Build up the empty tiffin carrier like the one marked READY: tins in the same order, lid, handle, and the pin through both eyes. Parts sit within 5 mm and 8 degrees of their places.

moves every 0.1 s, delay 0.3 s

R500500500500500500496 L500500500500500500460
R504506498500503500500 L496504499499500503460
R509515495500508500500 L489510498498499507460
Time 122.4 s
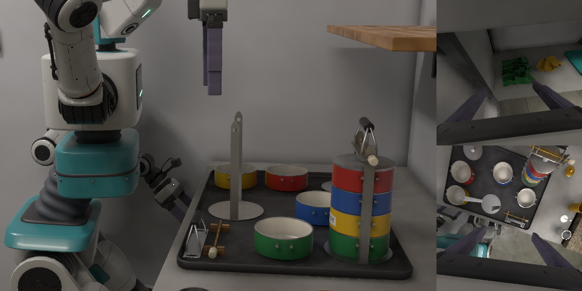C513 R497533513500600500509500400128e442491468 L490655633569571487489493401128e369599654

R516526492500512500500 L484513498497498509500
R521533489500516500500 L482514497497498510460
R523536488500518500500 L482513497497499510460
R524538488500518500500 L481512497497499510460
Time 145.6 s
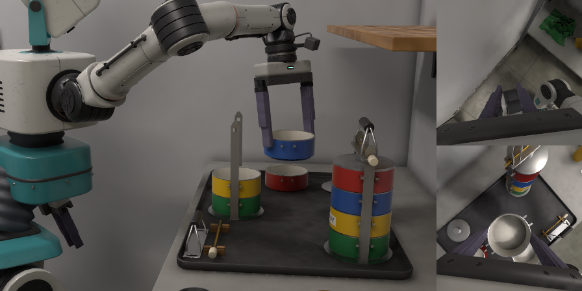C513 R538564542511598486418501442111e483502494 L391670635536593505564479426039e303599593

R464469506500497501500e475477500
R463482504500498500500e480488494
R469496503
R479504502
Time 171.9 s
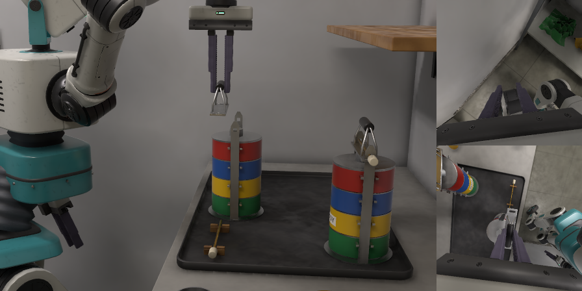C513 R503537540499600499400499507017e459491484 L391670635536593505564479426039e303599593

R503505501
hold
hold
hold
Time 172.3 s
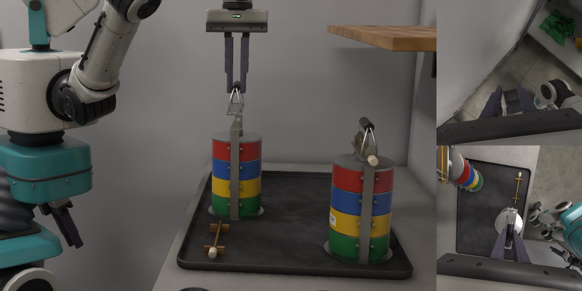C513 R510540547500600500400500509017e464488490 L391670635536593505564479426039e303599593

R500506500
R500512500
R500515499
R500515499
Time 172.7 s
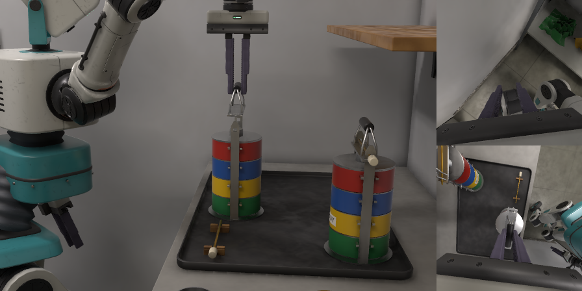C513 R510540547500600500400500509017e464488490 L391670635536593505564479426039e303599593

R500515500
R500513500
R500508500
hold
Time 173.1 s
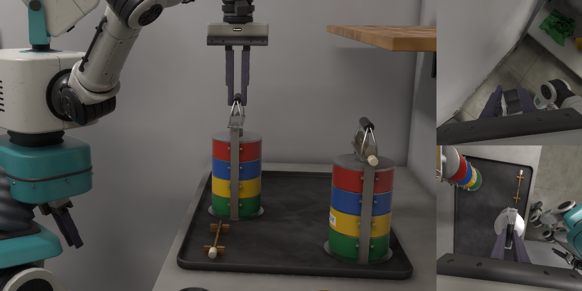C513 R510547547500600500400500509017e465490488 L391670635536593505564479426039e303599593

hold
R500500500500500500519
hold
hold
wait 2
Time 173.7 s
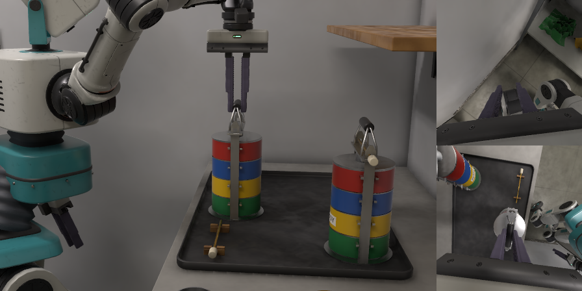C513 R510550547500600500400500509017e466492487 L391670635536593505564479426039e303599593

hold
R500493499
R499480497
R498474490
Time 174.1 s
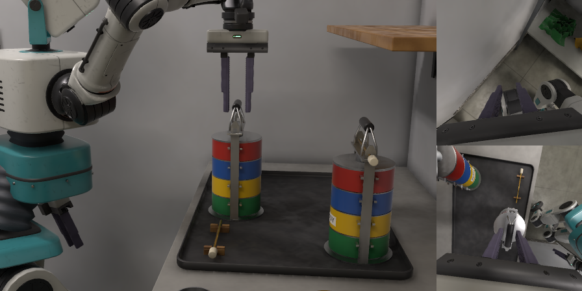C513 R510550547500600500400500510036e466492487 L391670635536593505564479426039e303599593

R497477481500501500500
R496488470
R496502459e485517476
R495516455e481522473
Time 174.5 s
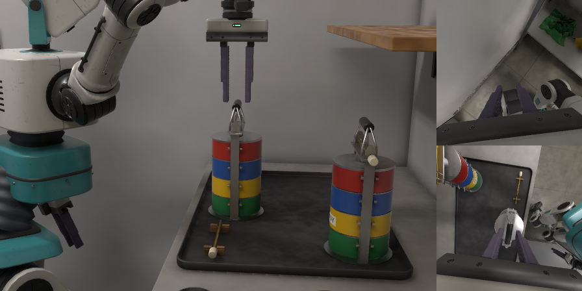C513 R510544546500600500400500509036e464490487 L391670635536593505564479426039e303599593

R494528457e474517476
R493536461e472516479
R492539464e474519480
R492540465e478526480
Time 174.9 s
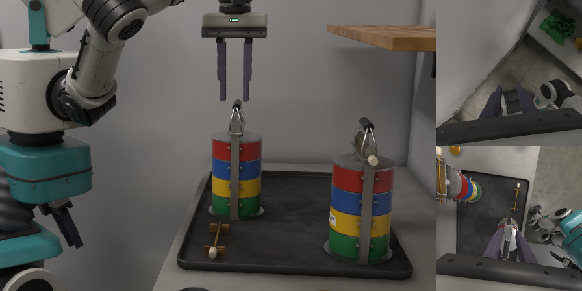C513 R508543529500600501401500510036e457497477 L391670635536593505564479426039e303599593

R492540465e478525483
R493540466
R493540466
R492540466
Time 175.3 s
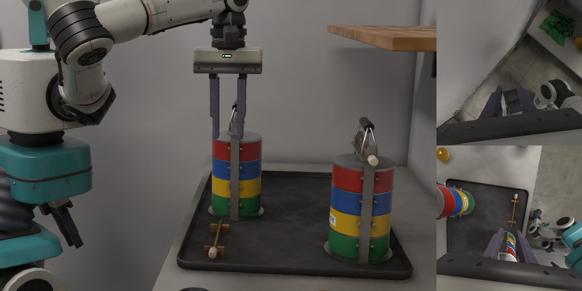C513 R505557514500600501401500510036e445507468 L391670635536593505564479426039e303599593

R492540465
R493539467
R494538471
R495532478499499500500
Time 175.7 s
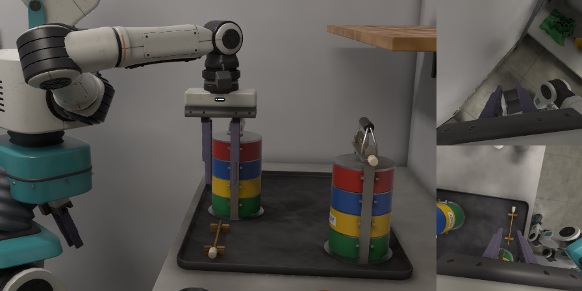C513 R501578497500600501401500510036e434515463 L391670635536593505564479426039e303599593

R497523488
R499513496
R500505500
hold
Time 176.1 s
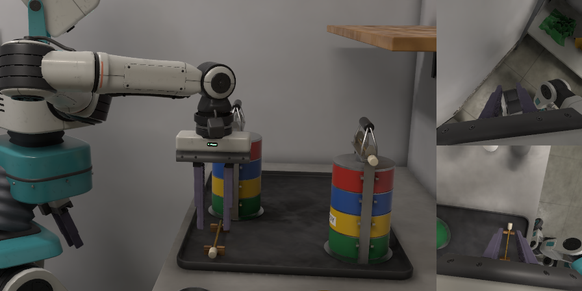C513 R498593485500600500401500510036e427519462 L391670635536593505564479426039e303599593

hold
R500511500
R500523500
R500522501e504508498
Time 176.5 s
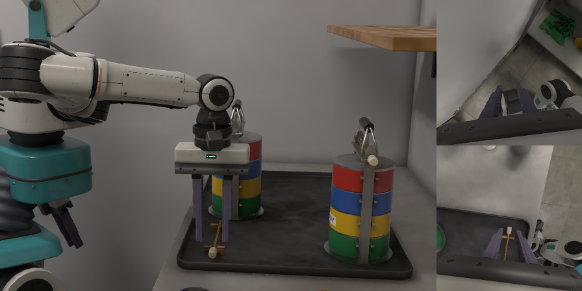C513 R498598483500600500400500509036e426520461 L391670635536593505564479426039e303599593

R500514500500501500500
R500506500
hold
hold
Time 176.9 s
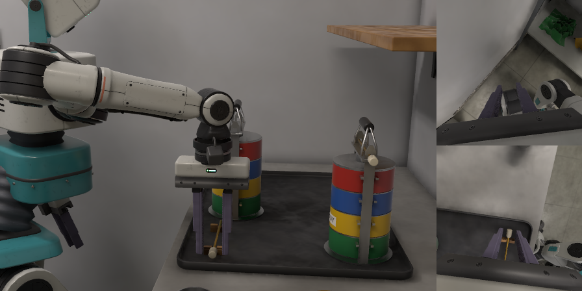C513 R498604483500600500400500509036e428522461 L391670635536593505564479426039e303599593

R500500500500500500464
hold
hold
hold
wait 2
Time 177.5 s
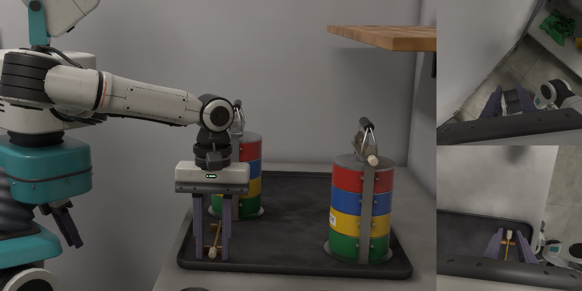C513 R498607483500600500401500510036e428522461 L391670635536593505564479426039e303599593

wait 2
R500498500
R501487500
R502474500
R504462500
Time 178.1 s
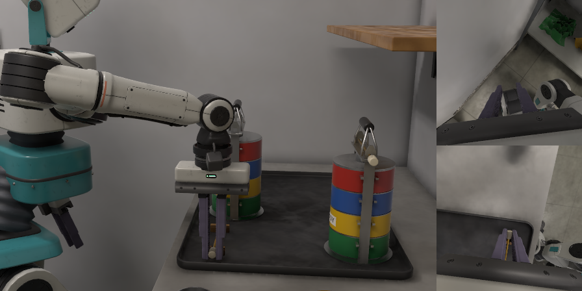C513 R498607483500600500401500510014e428522461 L391670635536593505564479426039e303599593

R506454500
R507450501e505490503
R507449501e507491503
R507450501
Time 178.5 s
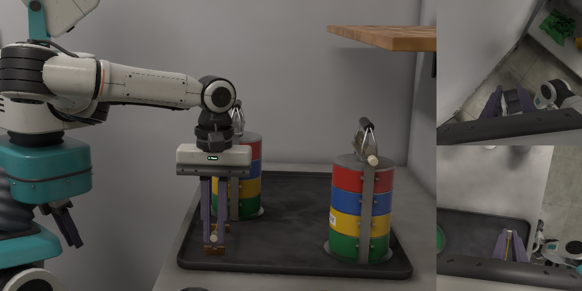C513 R499596483500600500401500510014e427519462 L391670635536593505564479426039e303599593

R507453503500499500500
R507461508
R506470512
R504482509
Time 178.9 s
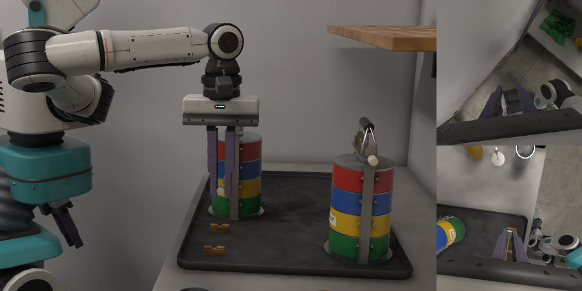C513 R502576483500600500401500510014e430514463 L391670635536593505564479426039e303599593

R502492505
R501497502
hold
hold
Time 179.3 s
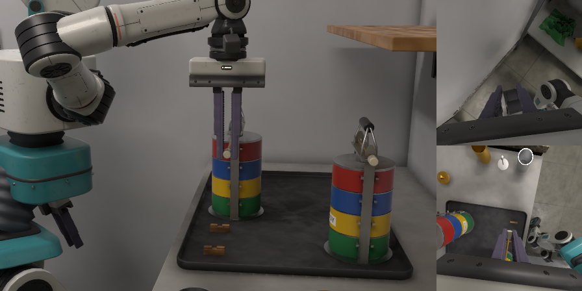C513 R504560488500600499400500509014e435509465 L391670635536593505564479426039e303599593

hold
R501500505
R502501511
R502501515
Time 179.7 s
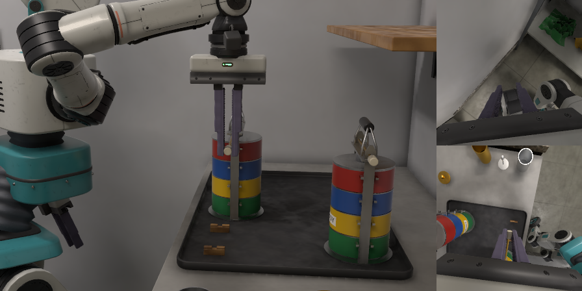C513 R505559488500600500400500509014e435509466 L391670635536593505564479426039e303599593

R502500518
R502500526
R503500533501500500500
R503500538
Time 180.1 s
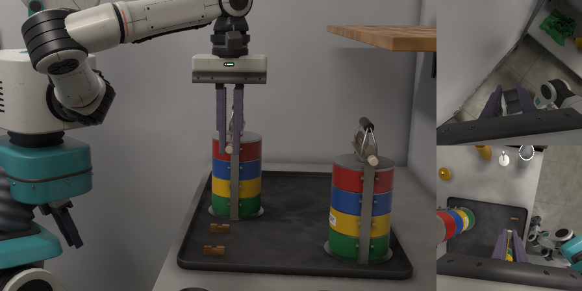C513 R505559493500600499400500509014e437508466 L391670635536593505564479426039e303599593

R503500539
R503500536
R502500531
R502500526
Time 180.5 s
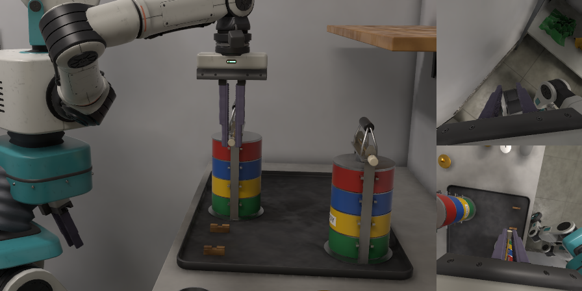C513 R507559508500600499400500509014e443506468 L391670635536593505564479426039e303599593

R502500521
R502500517
R501500514
R500500508
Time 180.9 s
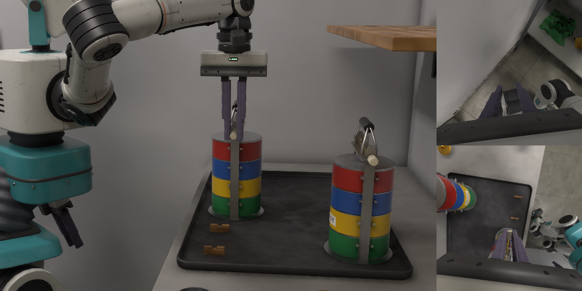C513 R508559521500600500400500509014e452504471 L391670635536593505564479426039e303599593

hold
hold
hold
hold
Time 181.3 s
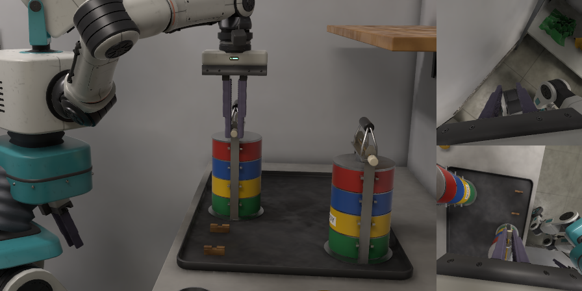C513 R508559526500600500400500509014e456503473 L391670635536593505564479426039e303599593

R500500500500500500530
hold
hold
hold
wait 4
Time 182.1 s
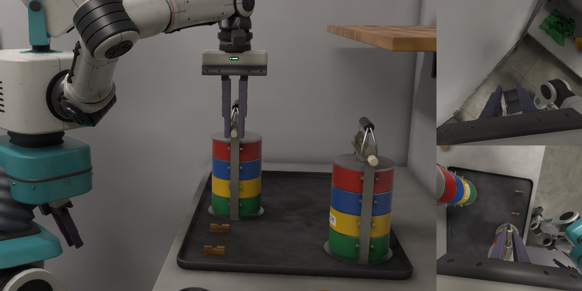C513 R508559526500600500400500509028e455503473 L391670635536593505564479426039e303599593

R500493498
R499481494
R497474485
R497474473
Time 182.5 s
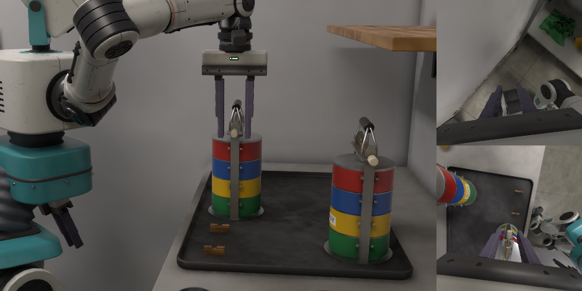C513 R508559526500600500400500509044e455503473 L391670635536593505564479426039e303599593

R498476464
R498479462
R498484469
R498490480
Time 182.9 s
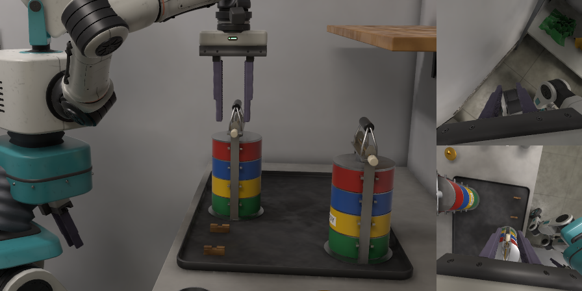C513 R507548517500600501400500509044e451502472 L391670635536593505564479426039e303599593

R499495489
hold
hold
hold
